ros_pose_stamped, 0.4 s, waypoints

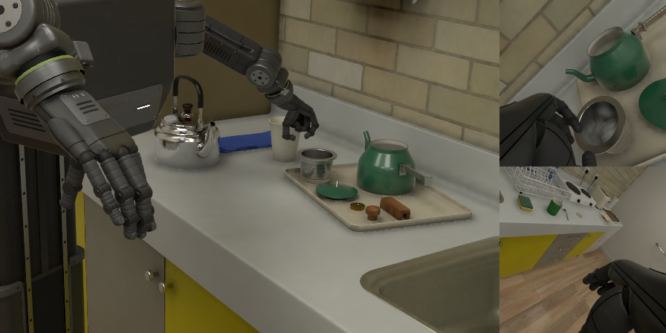R 445 -387 337, 0 0 -100, 100 0 0, 81, tips 13 -10 103, 18 89 104, 3 90 105, -11 90 102, -24 88 86. L 86 653 102, 0 0 -100, -41 -91 0, 15, tips 14 -20 90, 14 -59 91, 5 -36 62, -8 -34 55, -18 -33 50. Base. Camera 946 -929 626, -50 80 -31, 84 54 4
right_pose: {position: {x: 0.4452, y: -0.3872, z: 0.3368}, orientation: {x: -0.707, y: -0.707, z: 0.000, w: 0.001}}
right_gripper: {position: 0.0806}
right_thumb: {thumb_x: 0.0125, thumb_y: -0.0104, thumb_z: 0.1033}
right_index: {index_x: 0.0177, index_y: 0.0890, index_z: 0.1043}
right_middle: {middle_x: 0.0033, middle_y: 0.0896, middle_z: 0.1053}
right_ring: {ring_x: -0.0105, ring_y: 0.0899, ring_z: 0.1022}
right_little: {little_x: -0.0237, little_y: 0.0878, little_z: 0.0858}
left_pose: {position: {x: 0.0856, y: 0.6528, z: 0.1017}, orientation: {x: -0.978, y: 0.207, z: -0.002, w: 0.001}}
left_gripper: {position: 0.0150}
left_thumb: {thumb_x: 0.0141, thumb_y: -0.0201, thumb_z: 0.0904}
left_index: {index_x: 0.0142, index_y: -0.0592, index_z: 0.0914}
left_middle: {middle_x: 0.0049, middle_y: -0.0362, middle_z: 0.0621}
left_ring: {ring_x: -0.0084, ring_y: -0.0337, ring_z: 0.0555}
left_little: {little_x: -0.0181, little_y: -0.0326, little_z: 0.0497}
base: {forward: 0.0000, left: 0.0000, turn_left: 0.000}

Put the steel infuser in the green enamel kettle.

left_pose: {position: {x: 0.0980, y: 0.6533, z: 0.0587}, orientation: {x: -0.978, y: 0.207, z: 0.002, w: 0.000}}
left_gripper: {position: 0.0152}
left_index: {index_x: 0.0141, index_y: -0.0595, index_z: 0.0913}
left_middle: {middle_x: 0.0049, middle_y: -0.0362, middle_z: 0.0620}
left_ring: {ring_x: -0.0085, ring_y: -0.0338, ring_z: 0.0554}
left_little: {little_x: -0.0179, little_y: -0.0325, little_z: 0.0495}
base: {forward: 0.0001, left: 0.0000, turn_left: 0.000}
